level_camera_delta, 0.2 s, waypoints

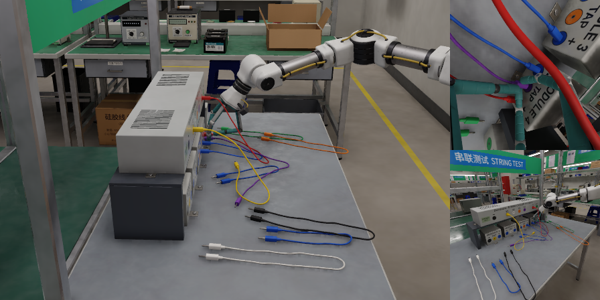R -64 638 1590, -56 83 1, -83 -56 1, 17, tips 0 -16 168, 10 -11 192, -9 -10 192. Base. Camera 1460, 0 40 92, 100 0 0

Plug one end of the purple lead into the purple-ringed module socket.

R493498499500500501504t500500500i475505492m524504492 B500500500
